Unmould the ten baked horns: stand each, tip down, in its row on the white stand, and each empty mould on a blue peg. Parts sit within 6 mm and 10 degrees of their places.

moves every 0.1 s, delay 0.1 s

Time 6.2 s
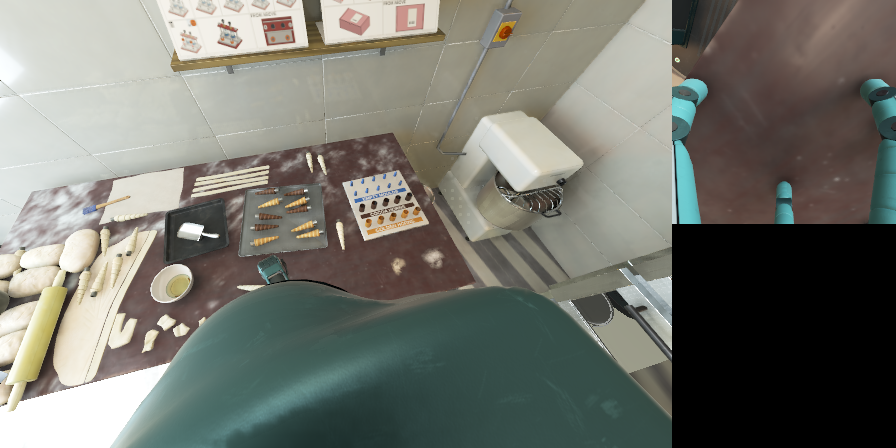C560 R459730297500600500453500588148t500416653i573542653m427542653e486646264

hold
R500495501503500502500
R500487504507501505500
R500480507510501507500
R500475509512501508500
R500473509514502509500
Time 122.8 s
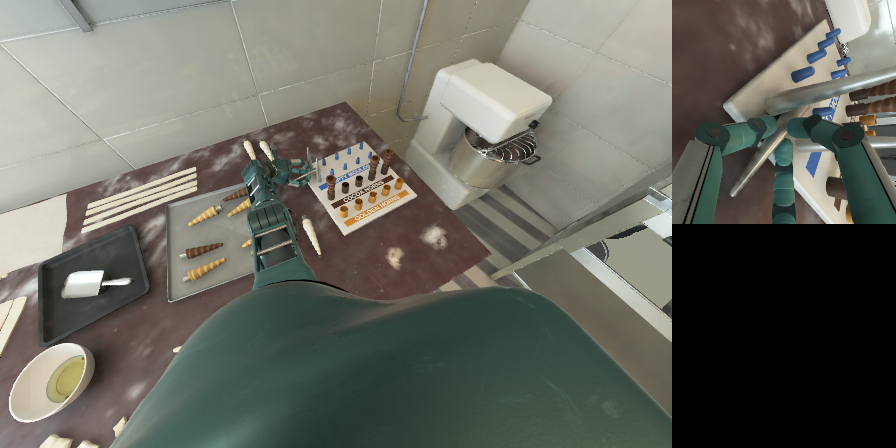C560 R474666407574552542565457437013t500484652i510506651m486508652e468609314

R500491497
R500489496
R499488495
R499489495
R500493497
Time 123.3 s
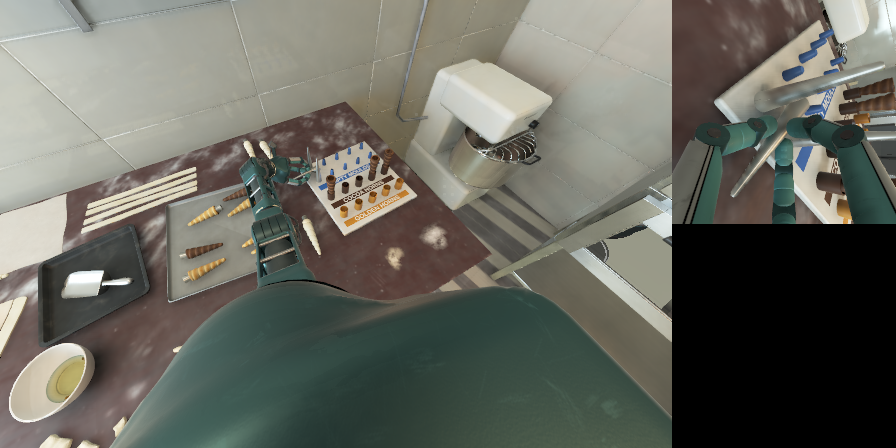C560 R473661405574552542565457438013t500484652i510506651m486508652e469614310

R500498499
hold
hold
R501490500499497495500
R502480500497494490500
R503474500496493486500
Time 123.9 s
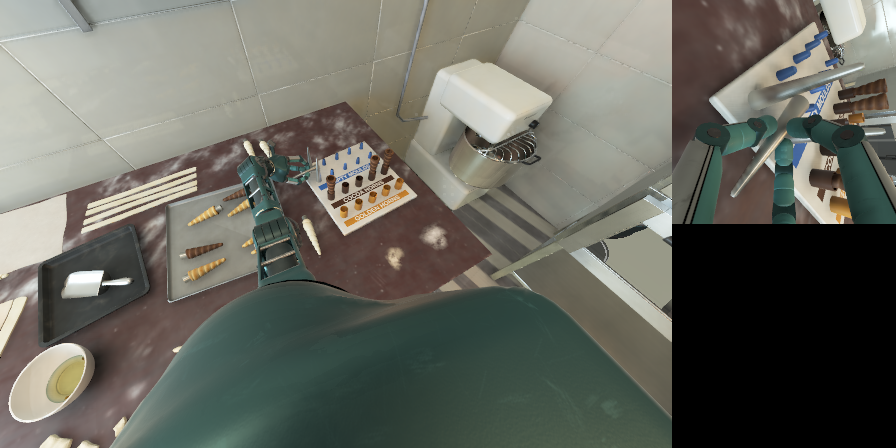C560 R474658405575550543565455439013t500484652i510506651m486508652e469615309

R503472500496492484500
R502472500495491484500
R502473501495491484500
R502474503496491484500
R502476505496491484500
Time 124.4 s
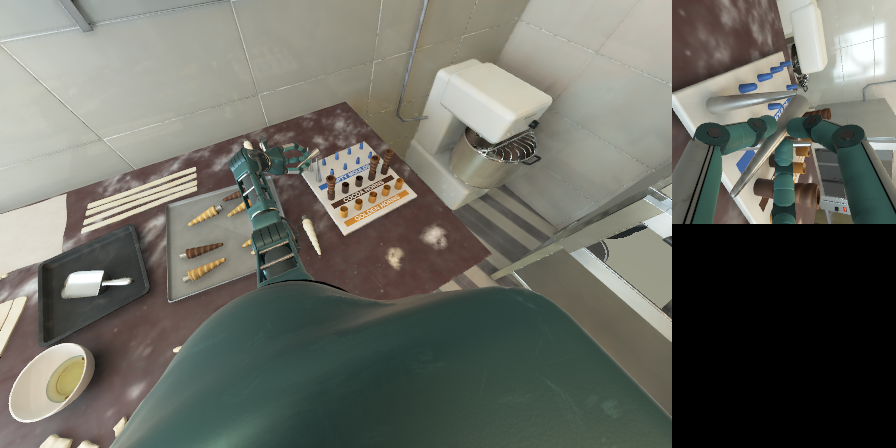C560 R475643405579532552558433453013t500484652i510506651m486508652e468617308

R502479507495491484500
R503480509496491484500
R503483511496490484500
R503485512496490484500
R504486513495490484500
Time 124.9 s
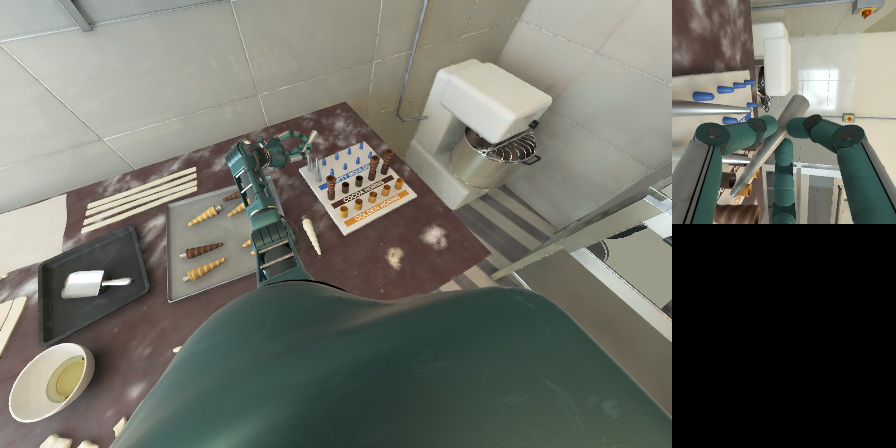C560 R476632410575514564543415468013t500484652i510506651m486508652e468616308

R504488513495490485500
R503489512495490485500
R503489512495490484500
R503491511495491485500
R503492511494491485500
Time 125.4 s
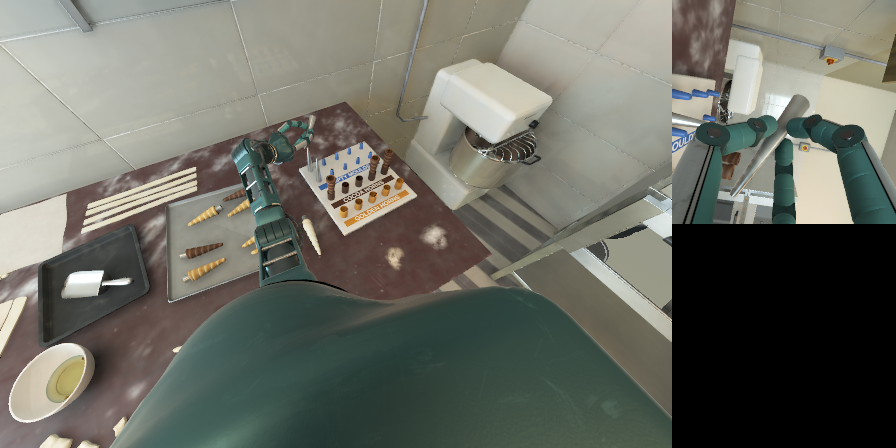C560 R477624417564500577520404483013t500484652i510506651m486508652e470616309

R502492510494490485500
R502493509494490485500
R503495508493491485500
R503497507492491485500
R503498506492491485500
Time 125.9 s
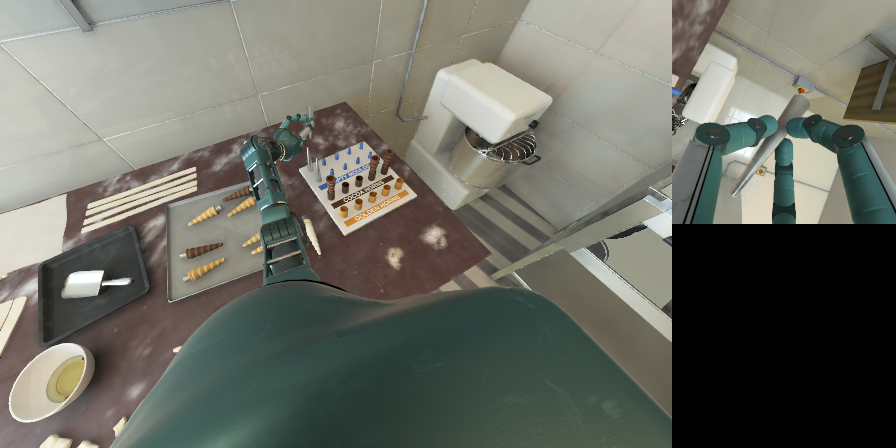C560 R479620423547494588492400497013t500484652i510506651m486508652e473616310

R503500506492491485500
R503502505492492485500
R503503503492493487500
R501502501495495492500
R500500501498498497500
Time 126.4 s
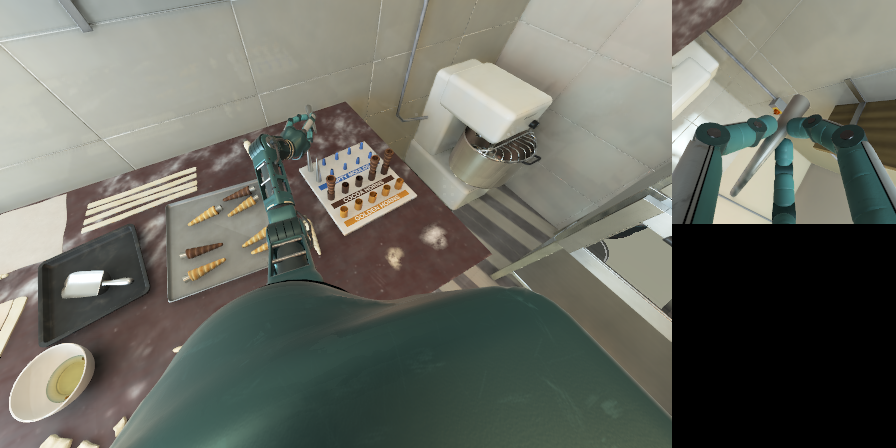C560 R480621425533497594468406508013t500484652i510506651m486508652e476617310

hold
R500499500
R500500500500500499500
R501502500496497494500
R502503501492494489500
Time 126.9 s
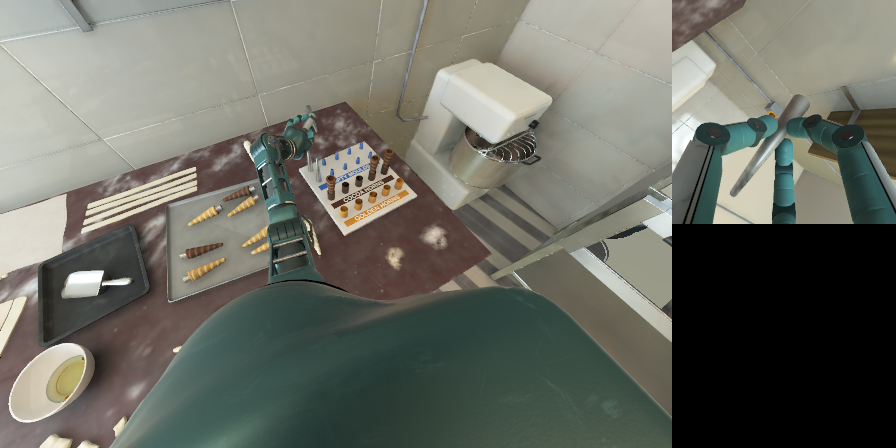C560 R480621426531497595464407509013t500484652i510506651m486508652e476617311

R504504500490492487500
R504503500490492486500
R503504499490493486500
R502503498489493486500
R503503497489493486500
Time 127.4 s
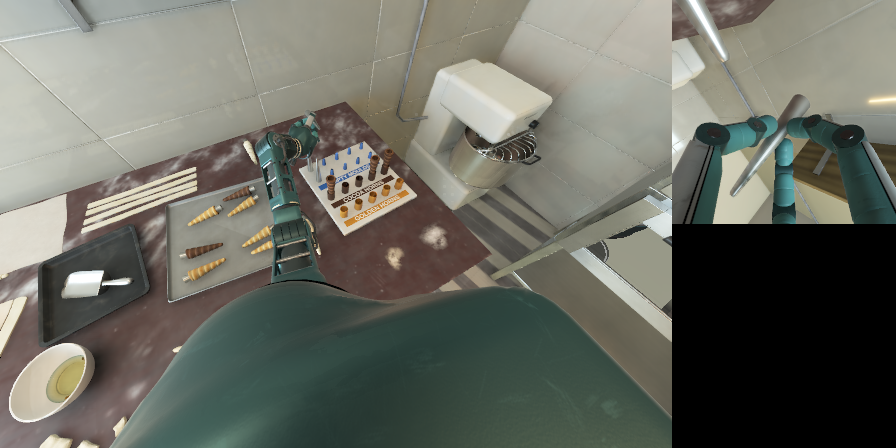C560 R481624426518510598440422519013t500484652i510506651m486508652e478618311

R504503497489493486500
R505504496489493487500
R505503496489493487500
R506503495488493486500
R507503495488493486500
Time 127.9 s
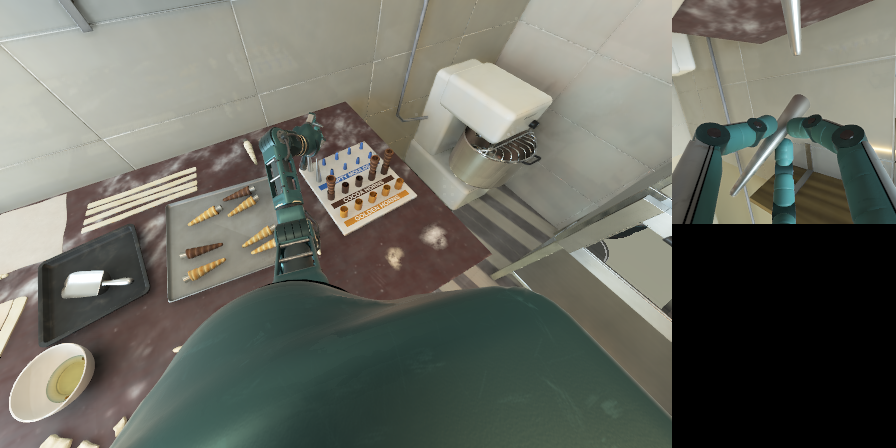C560 R483626424510525596422442523013t500484652i510506651m486508652e480618311

R508504495488494487500
R509504494489494487500
R510503493489493487500
R510504493488492487500
R510504493487493487500
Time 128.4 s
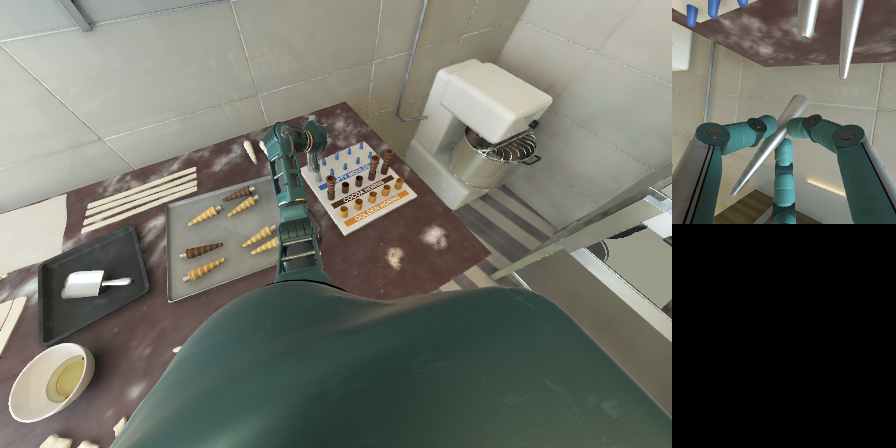C560 R487628421506543590408468522013t500484652i510506651m486508652e482618311

R511504492488493487500
R510505491488493488500
R510507490488493488500
R509508489488492488500
R509510489488492487500
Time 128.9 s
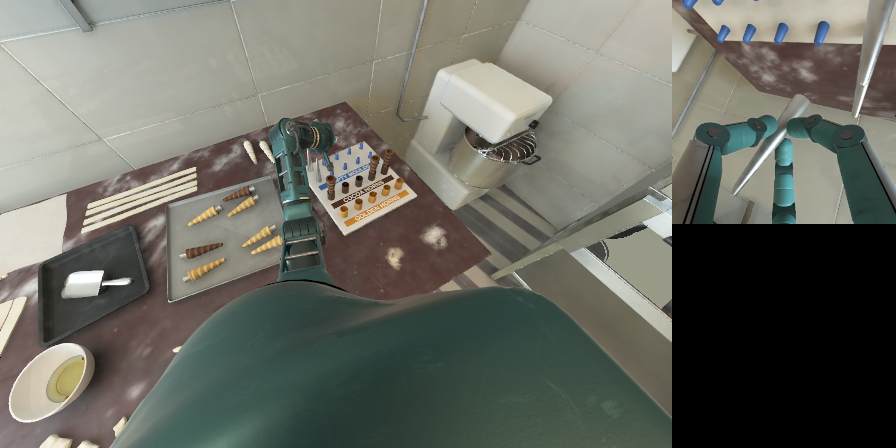C560 R493631416507561579401495513013t500484652i510506651m486508652e483618312

R508512490488492487500
R507514490488492488500
R505514490488492488500
R504514490488493488500
R503513491489493489500
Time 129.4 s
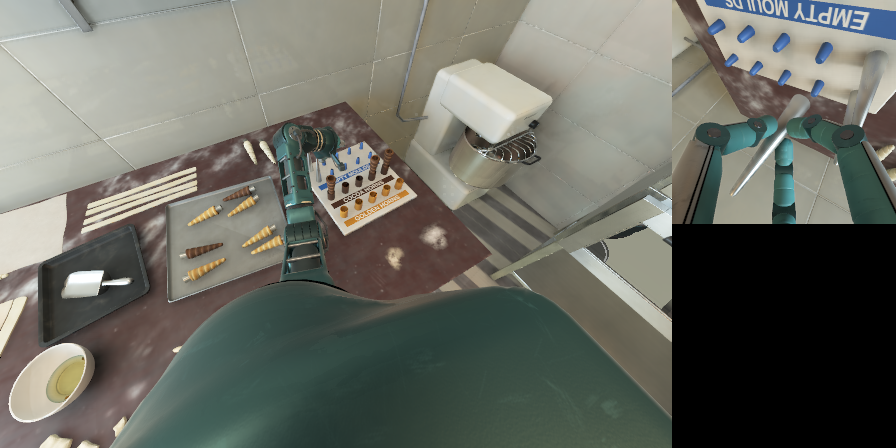C560 R497638410512575564402519496013t500484652i510506651m486508652e484619310

R503511493491494491500
R502506496495496495500
hold
R500500500
hold
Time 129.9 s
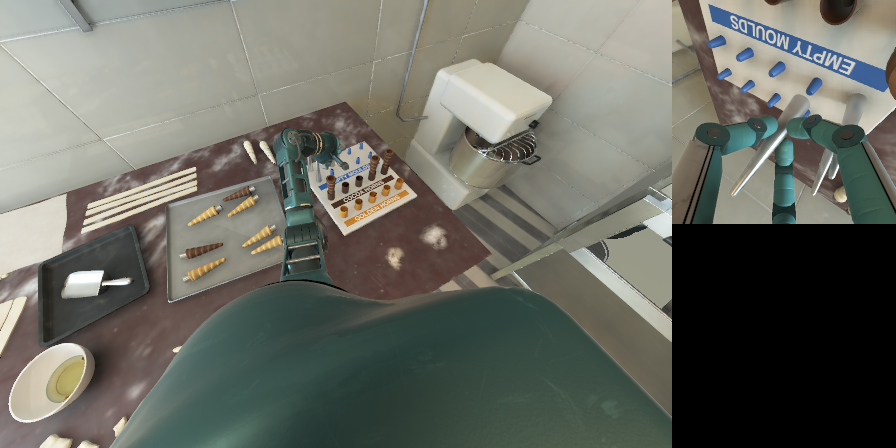C560 R498643407517581555406530484013t500484652i510506651m486508652e484620310

hold
R499501500500501500500
R499503500501502501500
R499509500501502501500
R500516500
R500522500
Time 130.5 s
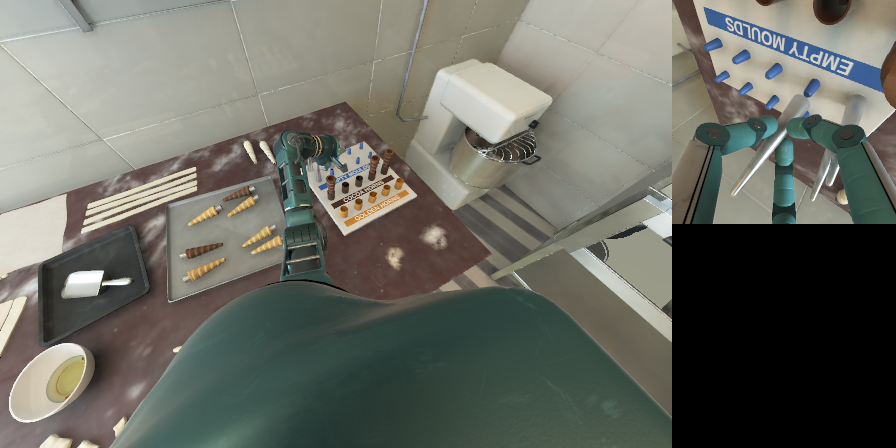C560 R498646407518581556405530487013t500484652i510506651m486508652e484620310

R500525500
R500521500
R500514500
R500507500
hold
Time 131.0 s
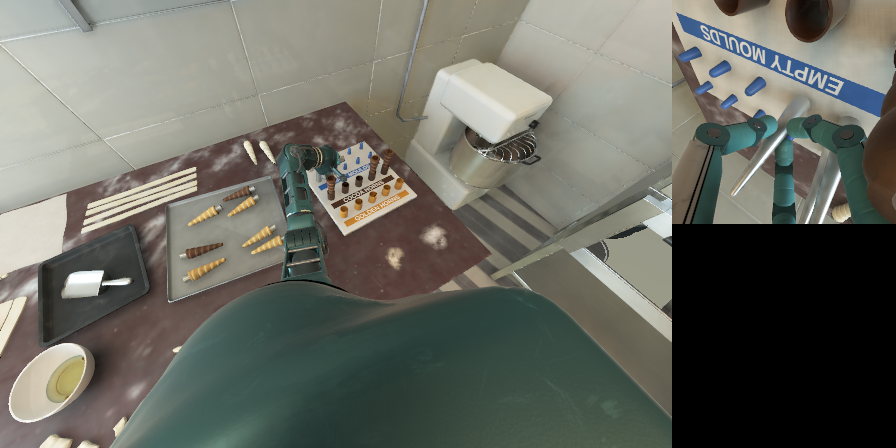C560 R498656407518581556405530487013t500484652i510506651m486508652e484622308

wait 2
Rt500501499m502499499
Rt500501500m501500500
Rt500499500i501501500m499501500
Rt500498500i502501500m498501500
Rt500497500i503502500m498501500
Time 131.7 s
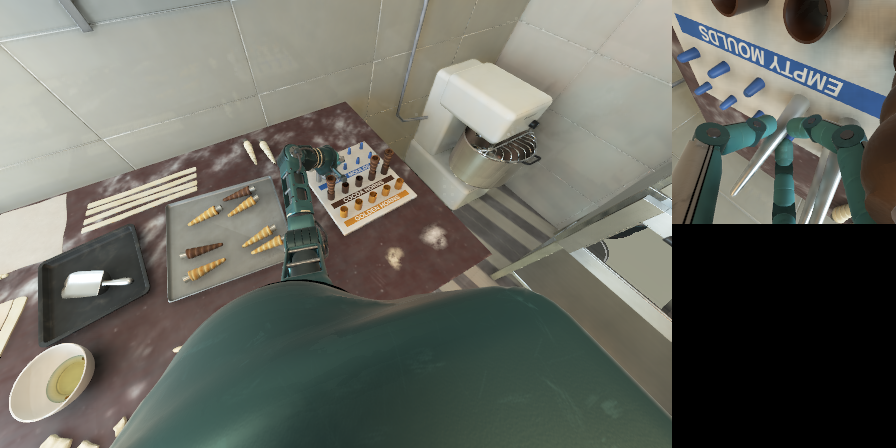C560 R498656407518581556405530487014t500483652i510506651m485509653e484622308

Rt500497500i503502500m497501500
Rt500495500i507504501m495503500
Ri507504501
Rt500497500i506503501
Ri503502501
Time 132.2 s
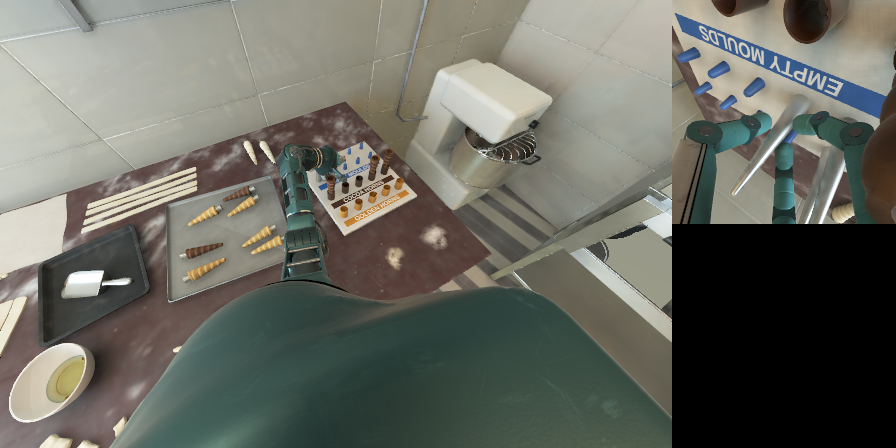C560 R498656407518581556405530487028t500477652i518511651m480512652e484622308

R499495495i502501501
R498487487
R495479482500501501500t500494500i506503500m495503500
R492474483501502502500t500488500i510506500m490506500
R489475488502503506500t500488500i511506500m489506500
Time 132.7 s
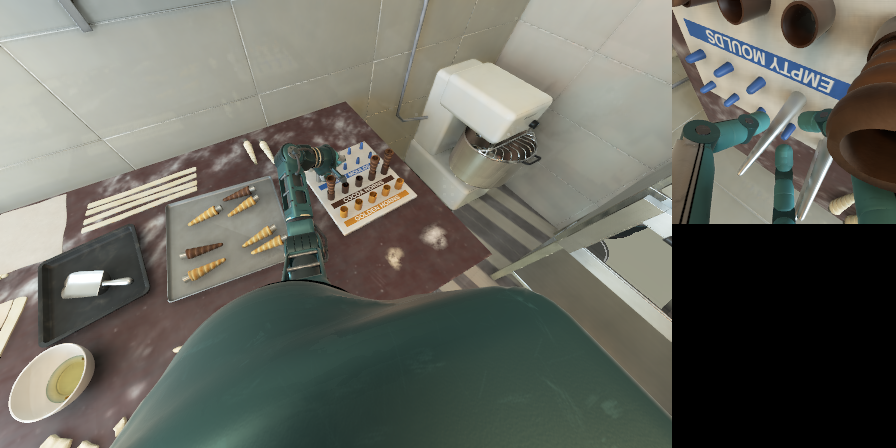C560 R496650401517581556405529488037t500472652i523513652m477513652e483625304

R487478495504506511500t500492500
R486481500505508514500
R485482501505508516500i502501500
R483483501506509516500
R481483502506509516500
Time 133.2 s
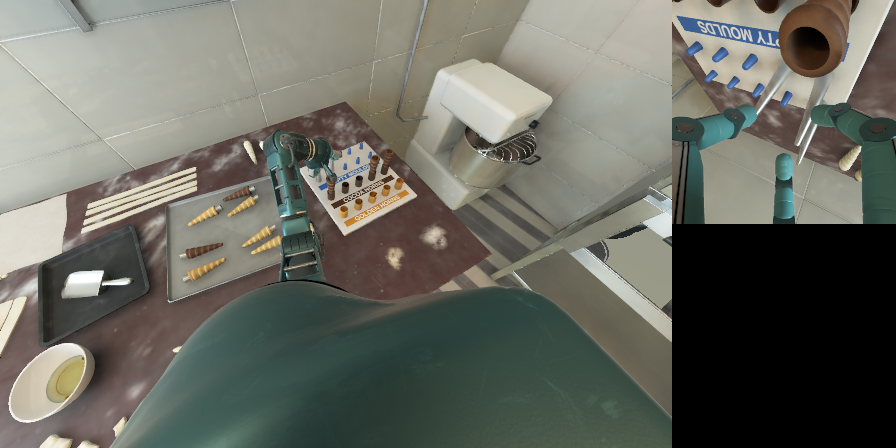C560 R490640399508579560400510499058t500462652i532519652m468519652e482623306

R479484503505509515500
R479486503505509515500
R478490503505509516500
R477494503504509516500
R477498503504509516500
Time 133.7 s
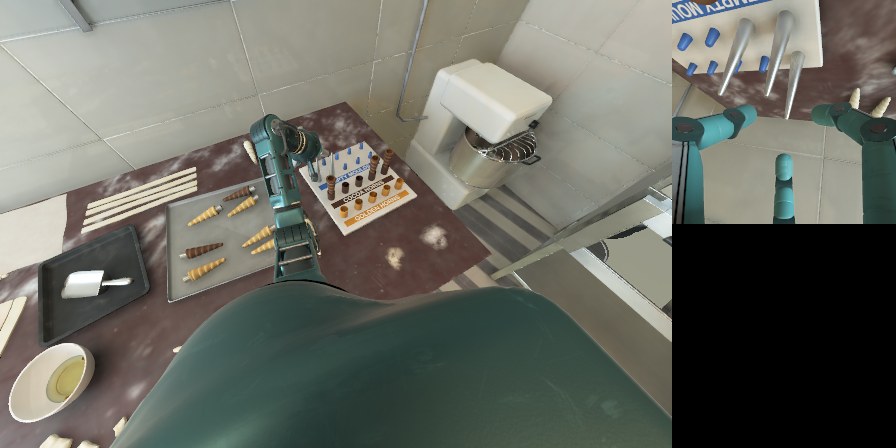C560 R478632401496573568403480516059t500462652i533519652m467519652e479619309

R477502502504509516500
R477506501503509515500
R477508501503509515500
R477510501503510516500
R477512500502511516500
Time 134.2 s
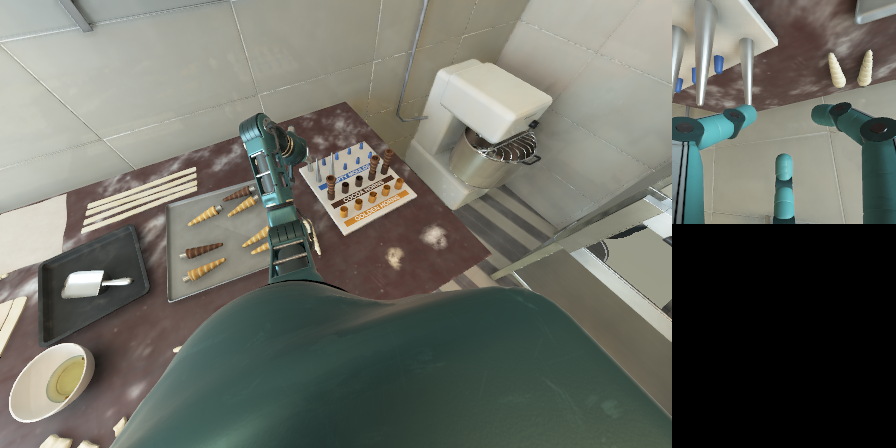C560 R466633402489566574417452530059t500462652i533519652m467519652e476618309

R477512499502511515500
R477512499501510515500
R477512498501510515500
R477511497500511515500
R477511496500512515500
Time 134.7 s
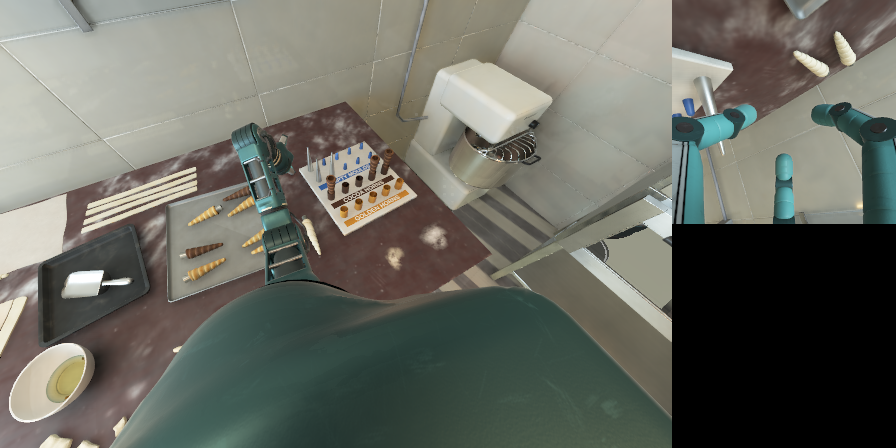C560 R453639402486560579441431542059t500462652i533519652m467519652e473619308

R476509496499512515500
R482507496499509512500
R492503498
R498501499
hold
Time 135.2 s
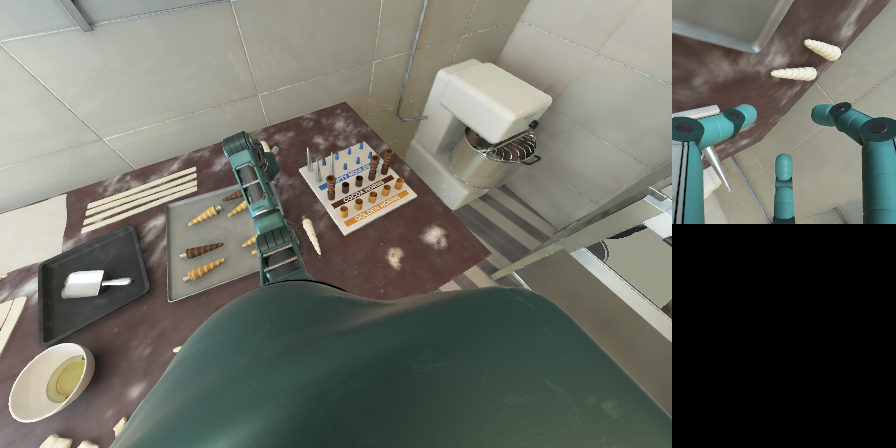C560 R443644400488558581466421551059t500462652i533519652m467519652e470619306

hold
R491503497499505506500
R481506494498510512500
R476507492497512514500
R477505492496512514500
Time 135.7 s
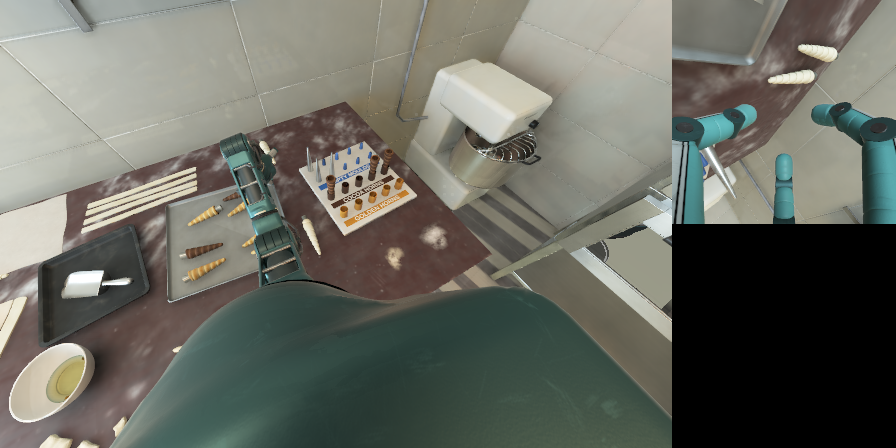C560 R439645399488558581476419554059t500462652i533519652m467519652e469619306

R477504491495512514500
R478504490495512513500
R478503489494512513500
R478503489494512513500
R479502489493512512500
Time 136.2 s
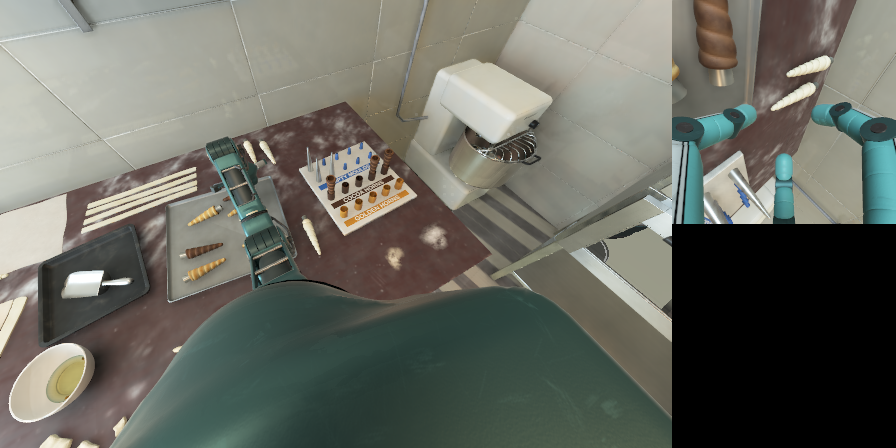C560 R427647394492562578510423563059t500462652i533519652m467519652e464617305

R479502488493512512500
R480502487492512512500
R480503486491512511500
R480502486491512511500
R481502486491512511500
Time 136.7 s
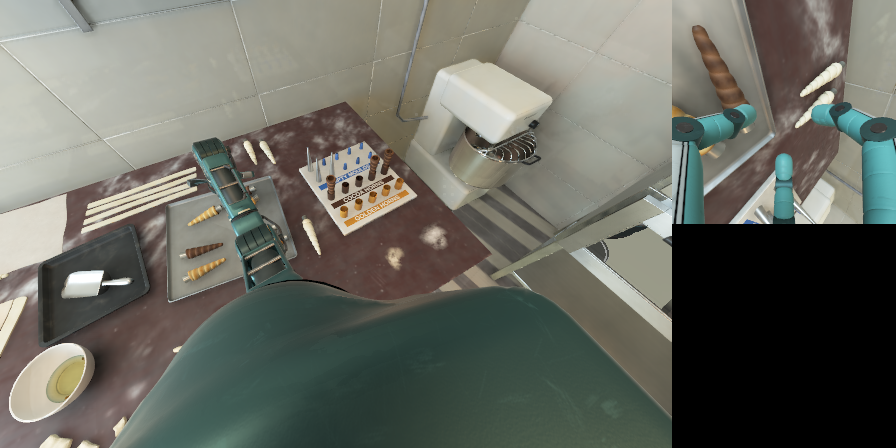C560 R416649387495571570540437567059t500462652i533519652m467519652e460615305

R482503486490512511500
R482503486490511511500
R483503486489511510500
R484502486489511510500
R484501487489512510500
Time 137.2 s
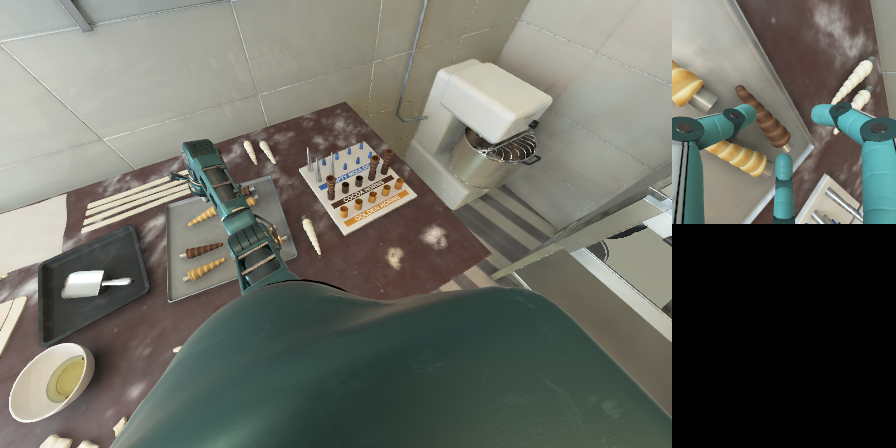C560 R406651379494582557565460564059t500462652i533519652m467519652e457613305

R485502486489512509500
R485502486488511509500
R485502486488511509500
R486501488488511509500
R487501488488511509500
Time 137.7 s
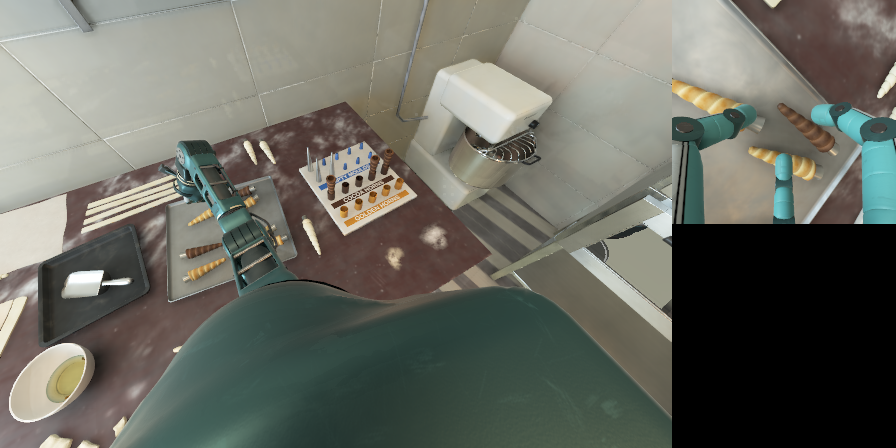C560 R398652371490591540583486554059t500462652i533519652m467519652e456611305

R489502489488511509500
R490503490488511509500
R491504491488511508500
R492504492488511508500
R493504494489510508500
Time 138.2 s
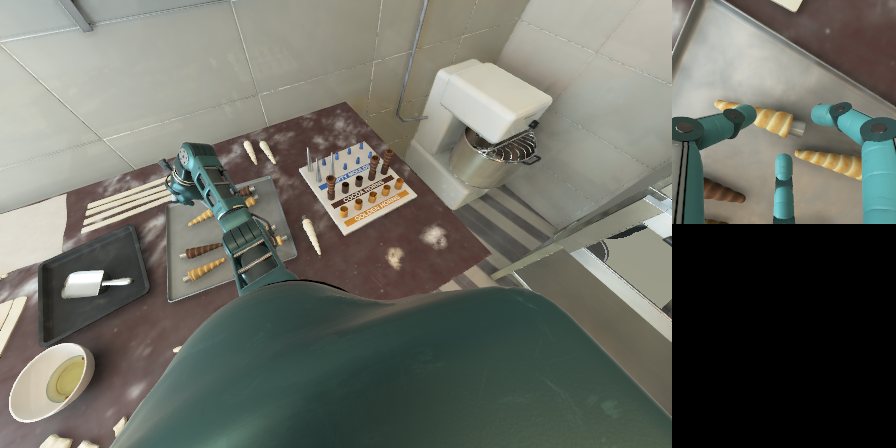C560 R391653364481596522593510535059t500462652i533519652m467519652e456611305

R495503495490508506500
R498502497494505504500
hold
R500500500
hold
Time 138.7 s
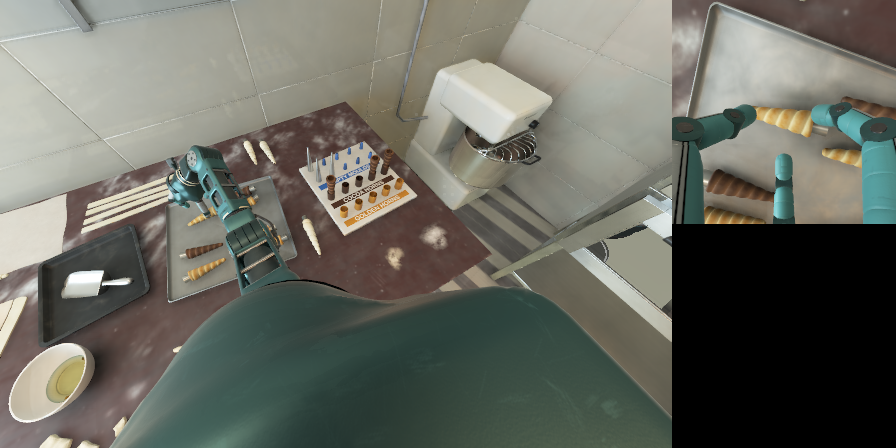C560 R389655362474596511595523521059t500462652i533519652m467519652e457612305

R500501500
R500509502
R499518503
R499522503500499500500
R499521502
R499518502
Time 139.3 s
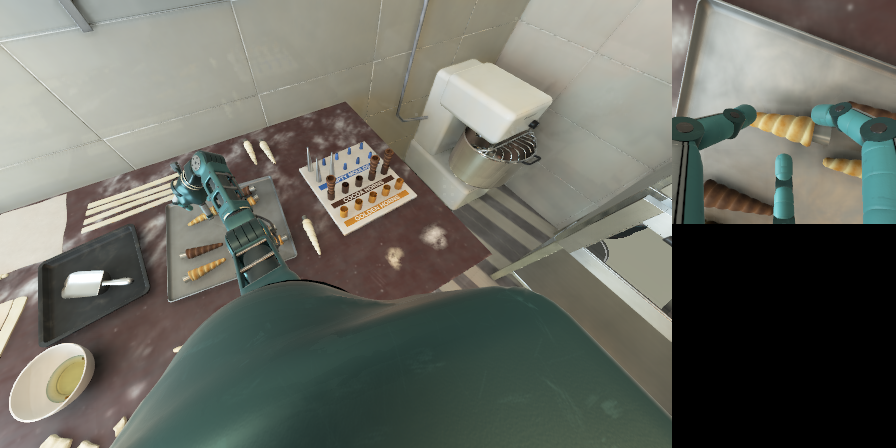C560 R388661363474596511595523522059t500462652i533519652m467519652e457611306

R499514501t500502500i498499500m502499500
R500508500t500505500i496498500m504497500
R500504500
R501502500t500504500i496498500m504498500
R501502499t500503499i496498499m504498499
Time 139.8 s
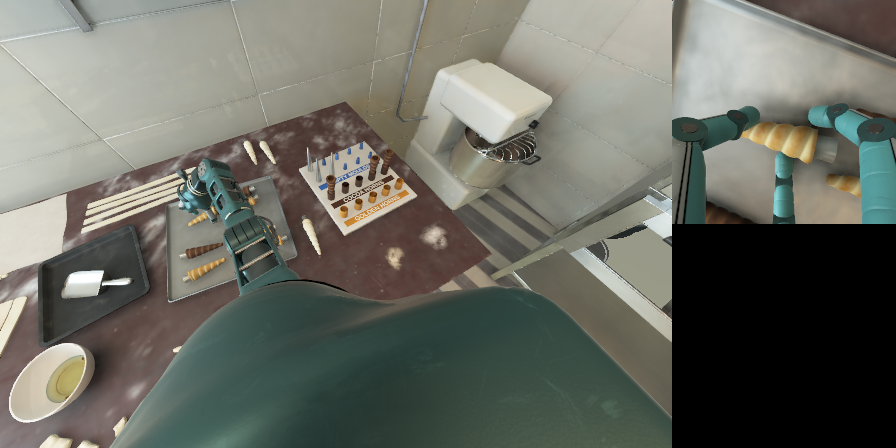C560 R388667363474596511595523522052t500466652i530517652m471517652e457610307

Rt500506499i492495498m508495498
Rt500508498i490494497m510494497
Rt500507498i491495497m509495497
Rt500507498i491495497m510494497
Rm510494496
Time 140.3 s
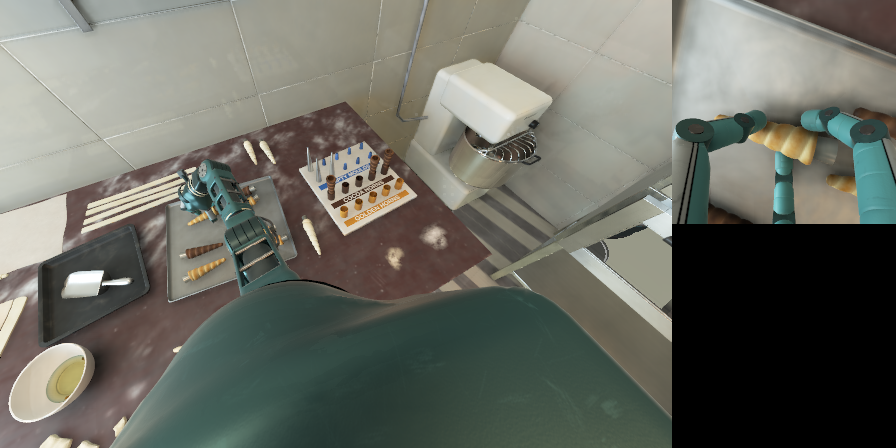C560 R388668363474596511595523522038t500473651i523513651m476514651e457611306

Rt500504499
Ri494497498m511494496
hold
Ri494498498
R500498500i494498498
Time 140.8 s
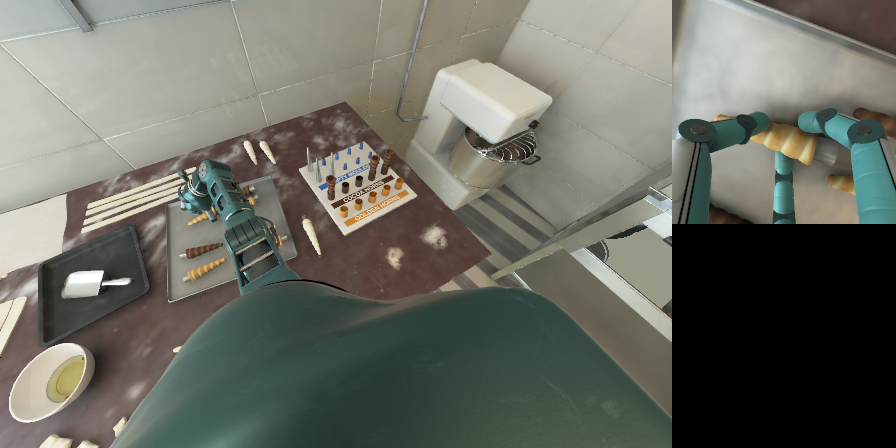C560 R388668363474596511595523522034t500475651i521512651m477513651e457611306

R500488500i494498498
R501478502501500499500i494498498
R508474511505501499500i493498498
R517475520509501498500i493498498
R526481529512502497500i493498497
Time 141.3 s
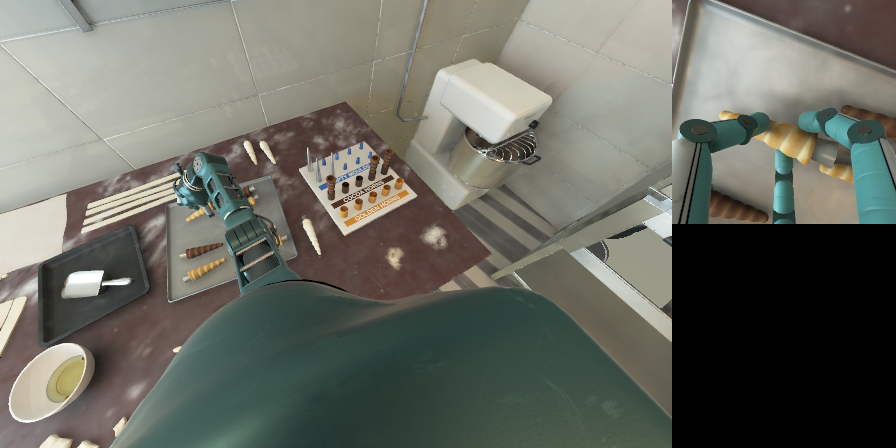C560 R390660365475596514595521523033t500476650i522512651m477513651e458611306

R532486535513502496500i493498497
R536489537513503496500i493498497
R536489535513503495500i493499498
R538489533512504494500t500501500i493499498
R539488532512504494500i493499498m510495496
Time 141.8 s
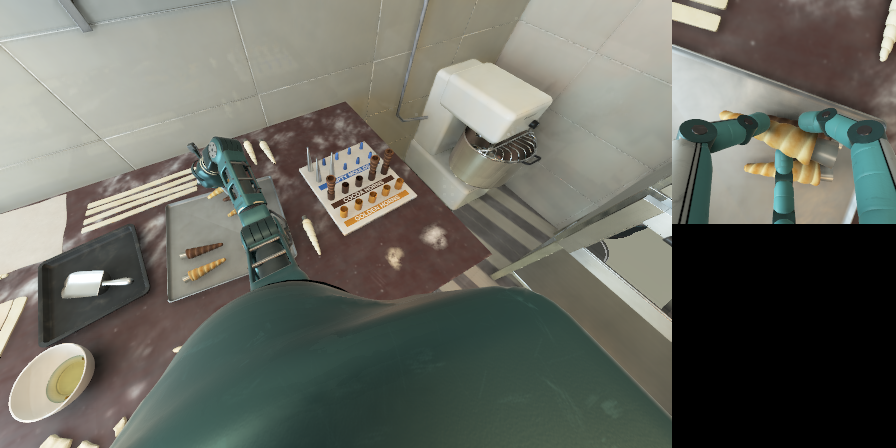C560 R407652383483591537597509522033t500476650i521512651m477513651e464613309

R541488531511504494500i492499498m510495496
R542488529511504494500i492499497m510495496
R542487528511505493500i492499497m510495496
R542486526511505493500i492500498m510495496
R542483524511504493500i493500498m510495496
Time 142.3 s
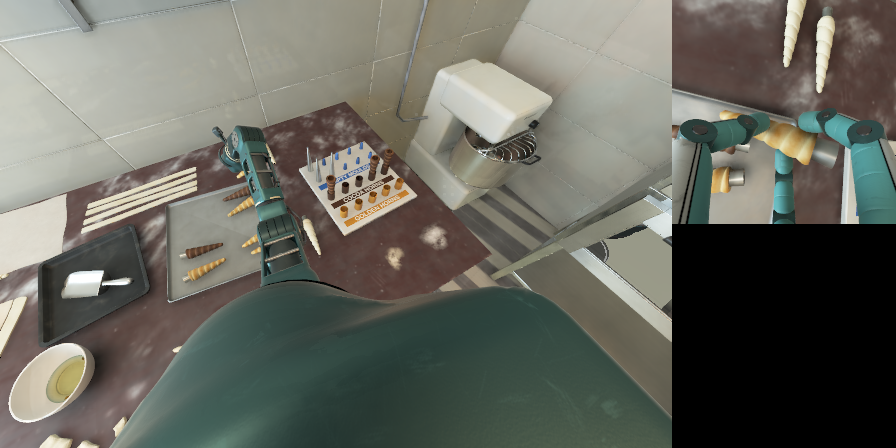C560 R429645400496583556599494515033t500476651i521512651m477513651e472614311

R543481523511504492500i493500498m511495496
R543478521510505492500i492500498m511495496
R543476519510505492500i492500497m511495495
R543475516510505492500i492500497m511495495
R542474514510505492500i492500498m510495496
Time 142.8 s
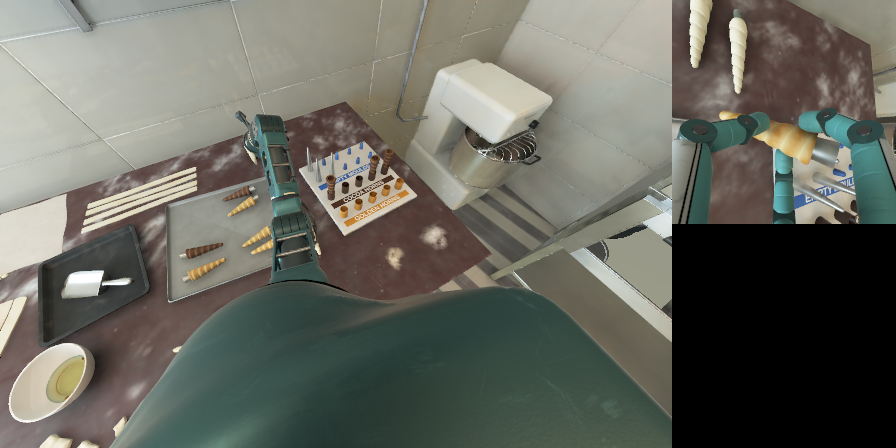C560 R453634413512570570598479504033t500476651i522512651m478513651e479614313

R543473513509505492500i492500498m509496497
R544474512509505491500i492500497m510496496
R545477509508505490500i492500498m511495496
R547481506506506490500i492500498m511495496
R549488502505507489500i492501498m511495496
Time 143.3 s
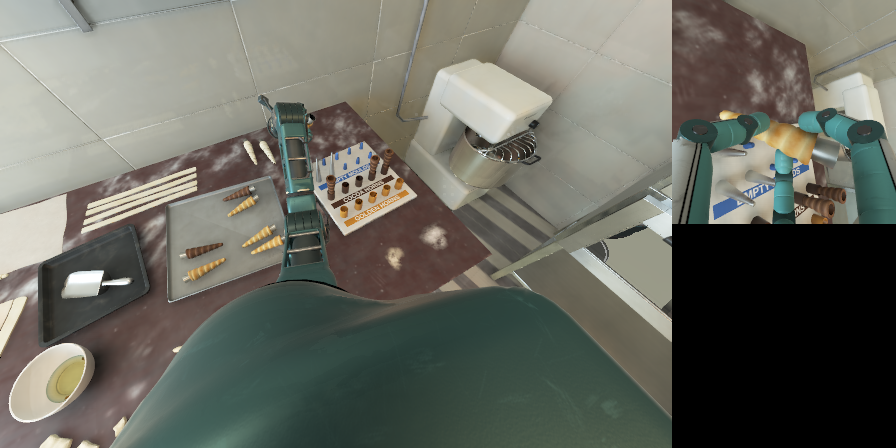C560 R479619420530553579592462490033t500476651i522512651m478513651e487614315

R551495499504507489500i492500497m511495496
R552500496503507488500i492500497m510495496
R552502495502507488500i492501497m510495496
R551503493500507489500i492501498m510495496
R551502491500507489500t499500500i492501498m511495496
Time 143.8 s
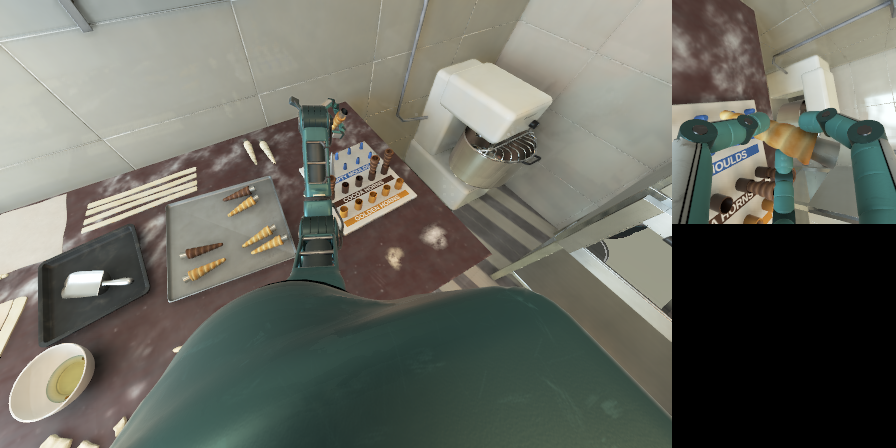C560 R505617419548541577582447478033t500476651i521512651m478513651e494618313

R551501487499507488500i492501498m511495496
R551501485498508488500i492501498m511495496
R549501482497508489500i492501498m511495496
R547503479495508490500i492501498m511495496
R544510476494507490500i492501498m511496496
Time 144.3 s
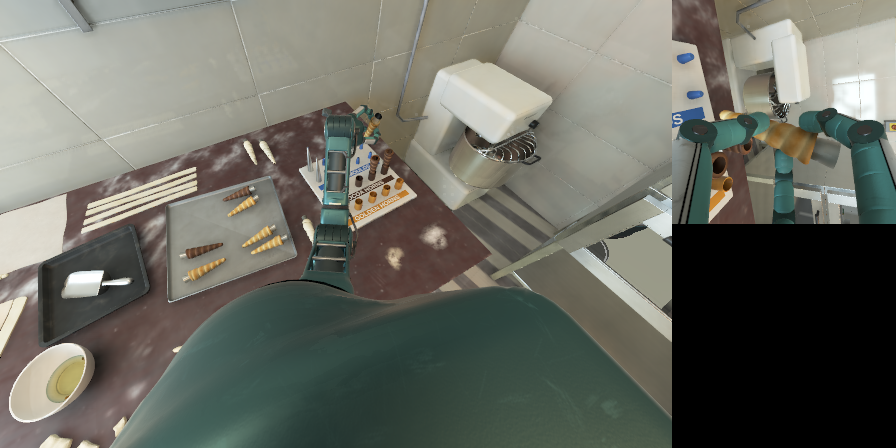C560 R532618411565531569565430470033t500476651i522513651m478513651e502621310

R540517474493506491500i492501498m511496496
R537526474491505492500i492501498m511496496
R533531477490505492500i492501497m511496495
R527533481491504493500i492501497m511496495
R521528484492503495500i492501498m511496496
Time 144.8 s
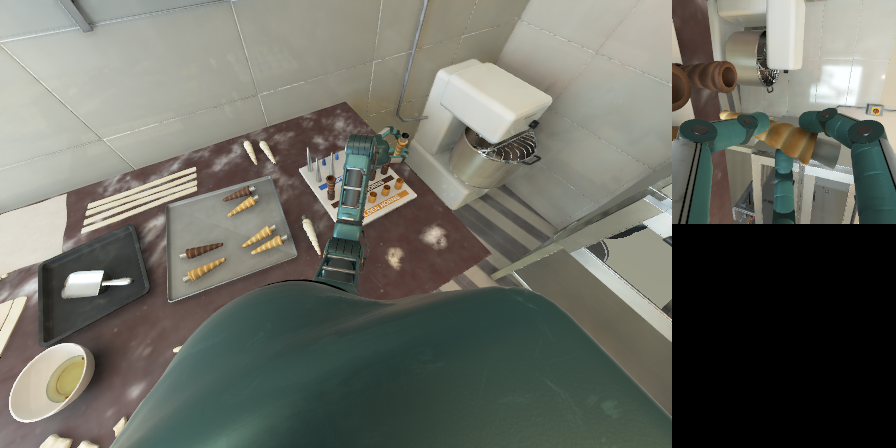C560 R554628398577529557550417475033t500476651i522512651m478513651e507627303

R512517490i492501498m510496496
R504505497498501499500i492501498m510496496
Ri492501498m511496496
Ri492501498m511496496
Ri492501498m511496496
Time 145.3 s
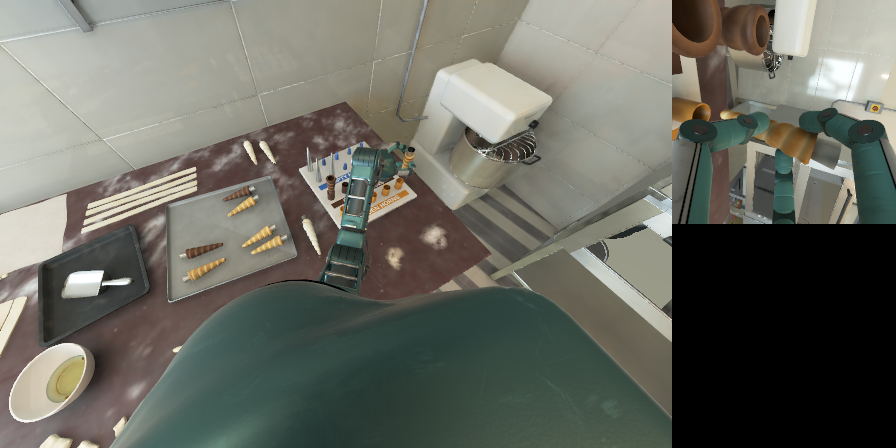C560 R560636394580529553545413480033t500475651i522513651m478513651e508629300

Ri492501498m511496496
R500501500499500501500i492501498m511496496
R500503500497499502500i492501498m511496496
R500504499495498502500i492501498m511496496
R500503499494498503500i492501498m511496496
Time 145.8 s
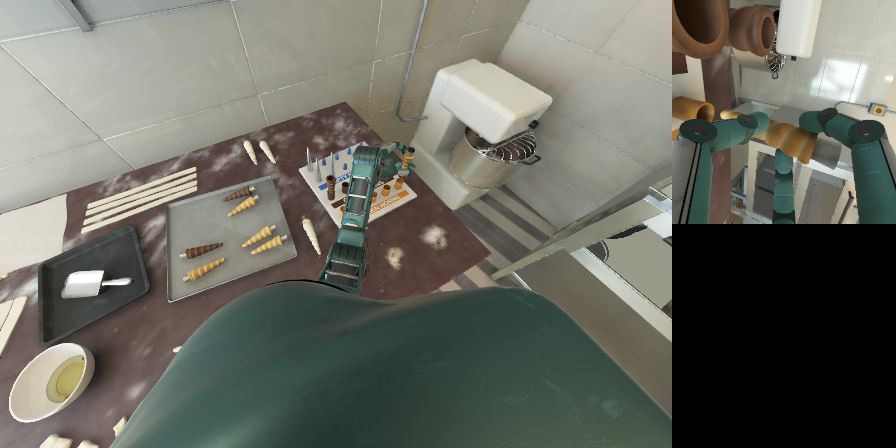C560 R560637393579533553547413485033t500475651i522513651m478513651e509628301

R500507500495499502500i492501498m511496496
R501514500i492501498m511496496
R500521500i492501498m511496496
R500524500i492501498m511496496
R499522500i492501498m511496496
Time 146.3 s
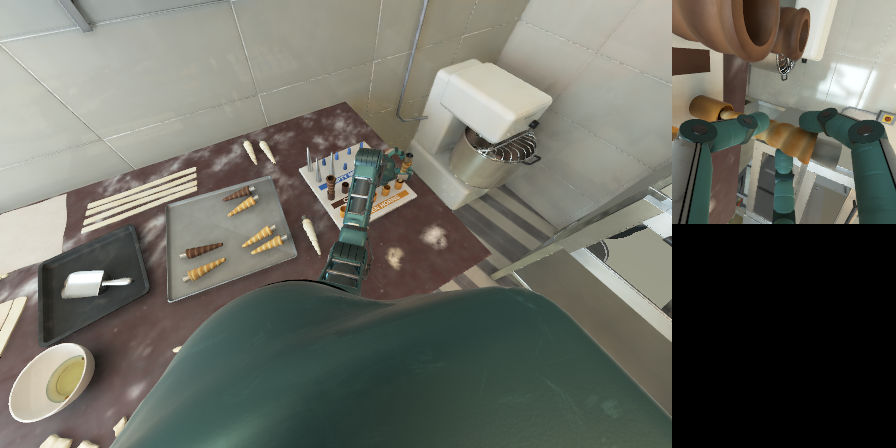C560 R560644393578536552548413489033t500475651i522513651m478513651e509628301

R500516500i492500498m511496496
R500510500i492500498m511496496
R500504499i492500498m511496496
Ri492500497m511496495
Ri492500497m511496495
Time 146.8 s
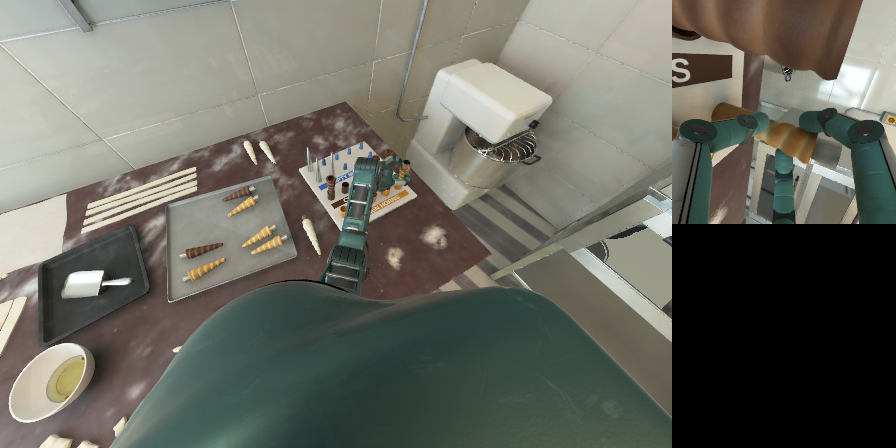C560 R560651393578536552548413489033t500475651i522513651m478512651e509630299

Ri492500498m511497496
Ri496500499m505498498
Ri500500501m500500501
Rt500499500i501500500m499500500
Rt500498500i501501500m499501500
Rt500497500i502501499m499501499
